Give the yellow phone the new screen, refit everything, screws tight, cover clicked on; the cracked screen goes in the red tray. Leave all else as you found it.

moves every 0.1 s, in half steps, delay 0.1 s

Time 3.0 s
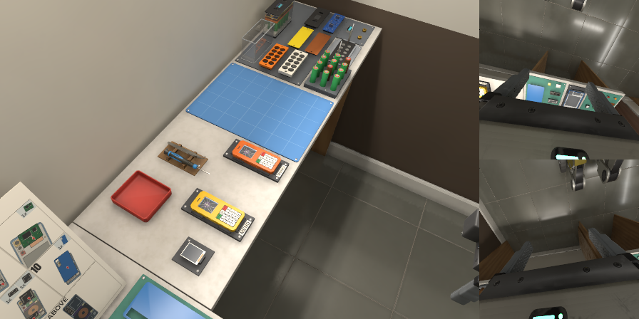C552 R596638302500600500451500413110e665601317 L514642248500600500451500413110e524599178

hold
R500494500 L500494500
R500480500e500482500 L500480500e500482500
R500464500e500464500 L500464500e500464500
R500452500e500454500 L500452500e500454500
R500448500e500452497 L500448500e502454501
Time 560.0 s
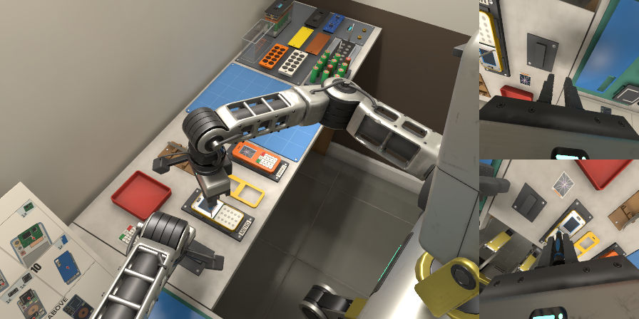C552 R491666349500600499479501598016e555623381 L472677317490598518453511413020e465604239

R500514503501622498500
R500514503501622498500
R500514503501620498500
R502514504500620500500
R503514502500620500500
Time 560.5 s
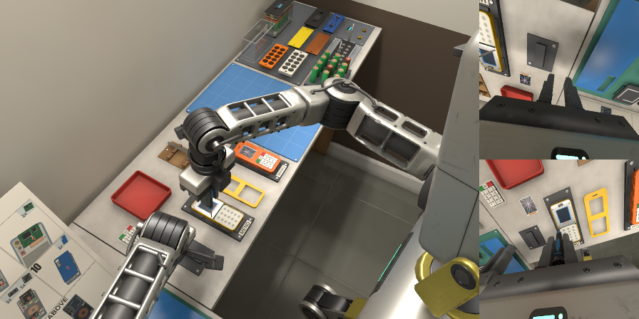C552 R491666349499600500584501555015e555624381 L472677317490598518453511413020e465604239

R502514501501620498500
R502514501500620497500
R502514501498620499500e497516498
R503514500500620500500
R501514498500614500500
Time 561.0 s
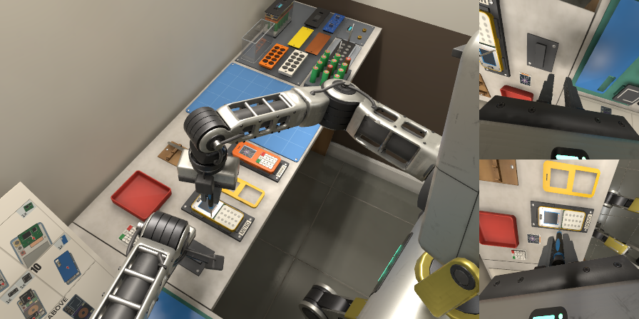C552 R492666349500600500592500461015e555625381 L472677317490598518453511413020e465605239

R500514500500572500500
R500514500500528500500
hold
hold
R499502502
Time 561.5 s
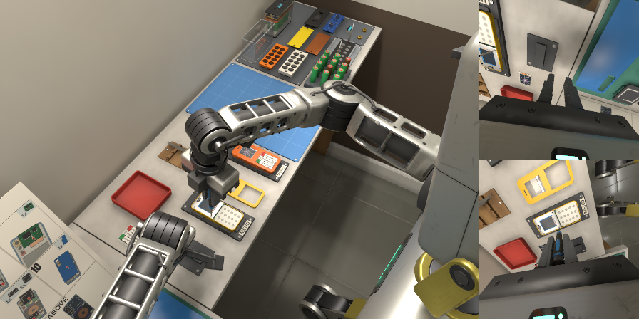C552 R492666349500600501575501434015e555625381 L472677317490598518453511413020e465604239

R499494502498494499500e500482500
R499492502500452500500e503472502
R500494500500408500500e500482500
R500498500500386500500
R497500500500382500500
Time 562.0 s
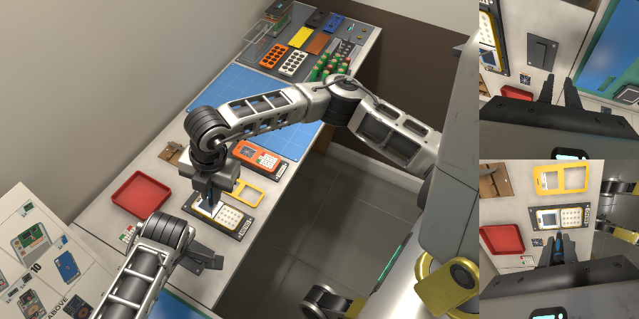C552 R492665349500600500599500484015e555622381 L472677317490598518453511413020e465604239

R497500500500382500500
R498500499500382500500
R498500499500382500500
R498500499500380500500
R498500499500380500500
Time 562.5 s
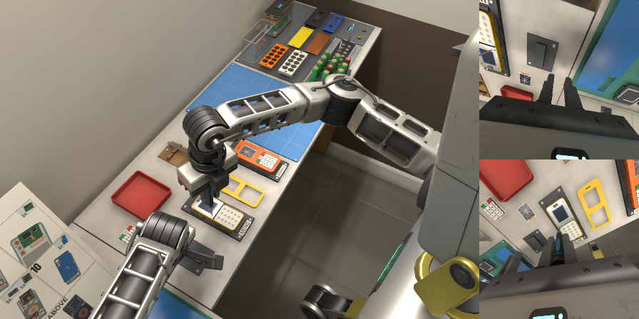C552 R491665349500600500560500580015e555621381 L472677317490598518453511413020e465604239

R500500500500382500500
R500502500499382502500
R501502498499382502500
R500500497500380500500
R501500498500380500500
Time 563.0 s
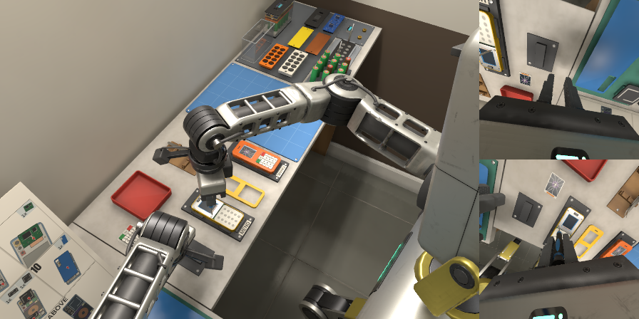C552 R491665349500600500457500590015e555621381 L472677317490598518453511413020e465604239

R501500498500382500500
R501500498500382500500
R501500498500380500500
R500500500500380500500
R502500501500382500500
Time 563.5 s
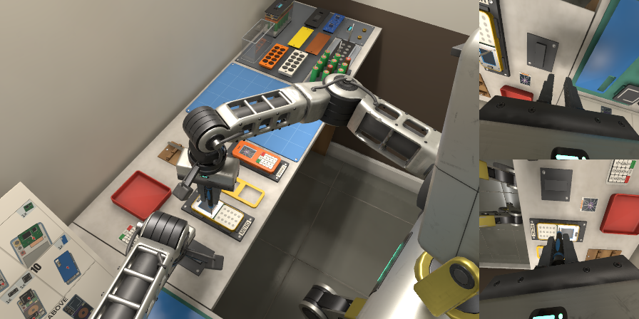C552 R492665349500600499400500503015e555621381 L472677317490598518453511413020e465604239

R502500501500382500500
R503500500500382500500
R502500501500382500500
R502500501500380500500
R502502501500380500500
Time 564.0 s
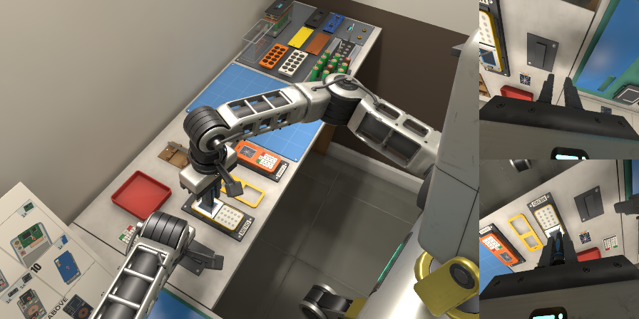C552 R492665349501600500451500413015e555621381 L472677317490598518453511413020e465604239

R502502501500382500500
R499500502500390500500
R499500502500430500500
R500500500500474500500
hold
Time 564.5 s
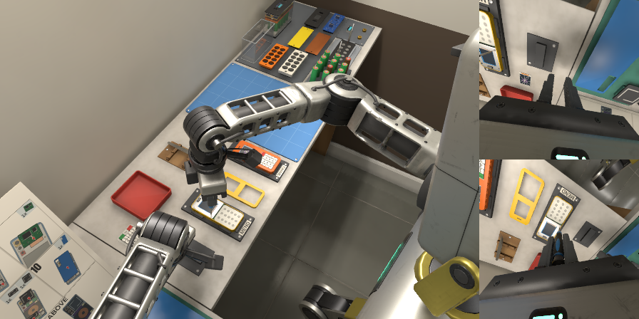C552 R492665349501600500524500403015e555621381 L472677317490598518453511413020e465604239

R500500500500500500500
hold
R501502498
R501506498
R502510501
R502514501500508500500
R500512500500548500500
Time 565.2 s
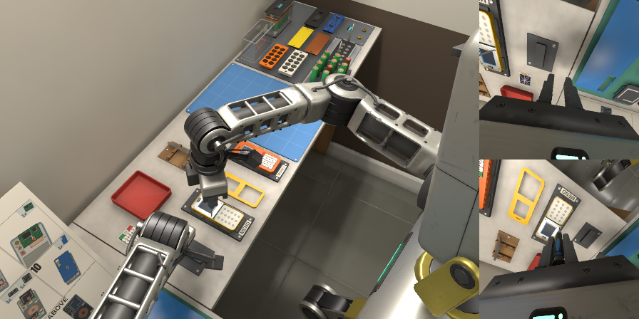C552 R492666349500600500518500402015e556622382 L472677317490598518453511413020e465604239

R500512497500592500500
R500512497500614500500
R498514496500620500500
R497514498498620499500
R496514499498620499500
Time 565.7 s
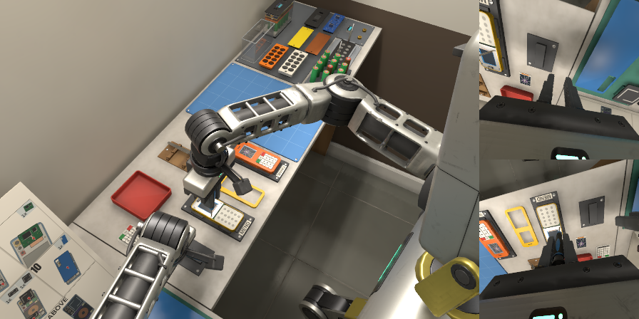C552 R492666348500600500425500434015e555622381 L472677317490598518453511413020e465604239

R496514499498622499500
R497514500500622500500e502514501
R496514502500620500500e502516501
R496514502500620500500
R498514503500620500500
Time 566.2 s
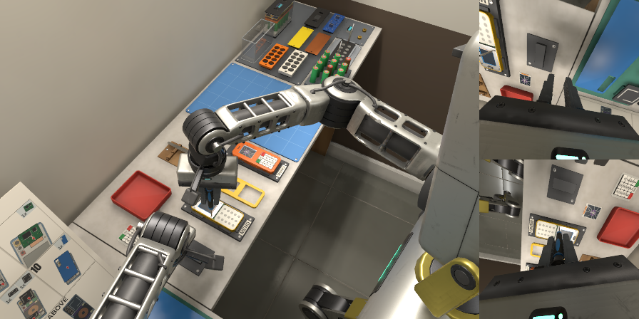C552 R491666348500600499404501527015e555623381 L472677317490598518453511413020e465604239

R498514503502620501500
R499514504500622500500
R499514504500622500500
R500514503500620500500
R500514503501620498500
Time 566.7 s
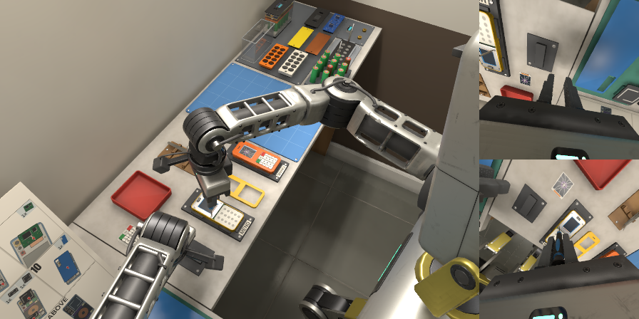C552 R491666349499600499480500598015e555623381 L472677317490598518453511413020e465604239

R502514501501620498500
R502514501501620498500
R502514501498620499500
R502514501498622499500
R503514500498622499500
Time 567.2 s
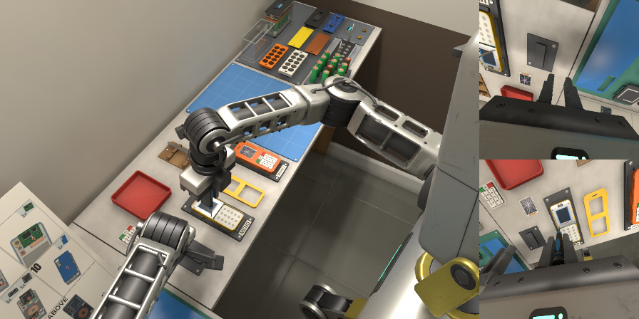C552 R491666349499600500578500563015e555623381 L472677317490598518453511413020e465604239

R501514498498620499500
R501514498498620499500
R501514498498620499500e497516500
R500514497498620499500
R500512497498614499500
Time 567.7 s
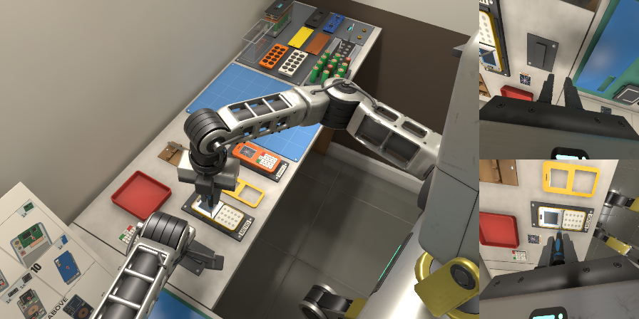C552 R492666349500600501592500460015e555624381 L472677317490598518453511413020e465604239

R500512497498574499500
hold
hold
hold
R500490500 L500466500500502500510
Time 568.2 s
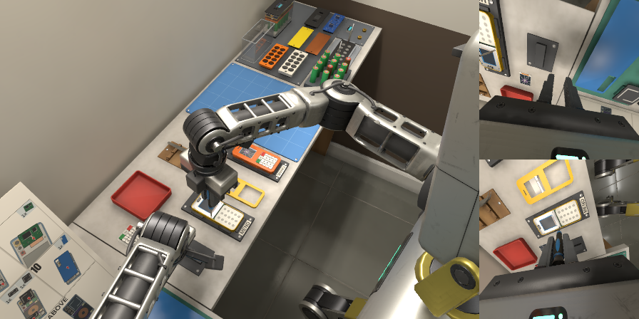C552 R492666349500600500574500433015e555624381 L472677317490598518453511413020e465604239

R500470500499498502500e500474500 L499432502502504501500
R502466501498482503500e506464505 L502422507506512502500
R503478502493460505500 L506434512510522503500
R504488508490436510500 L505458517513530506500
R505490509489418514500 L506478518515532507500
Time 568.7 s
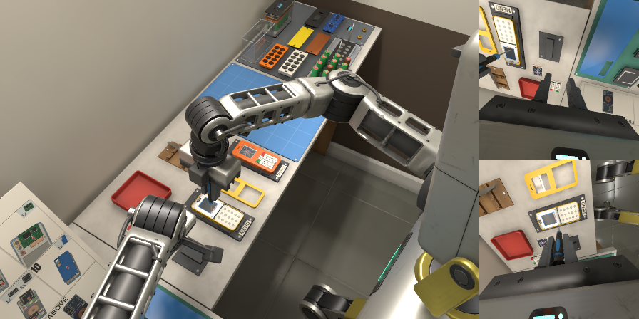C552 R492660350496600494593502463015e557620383 L473660320490596528437516424030e467600234

R507488511491408518500 L509488517515532507500
R507486511492406519500 L507488516515532507500
R505486509494408523500 L507488516515532504500
R504486508496408525500 L509488517516532505500
R504486508498408529500 L510490516515532507500
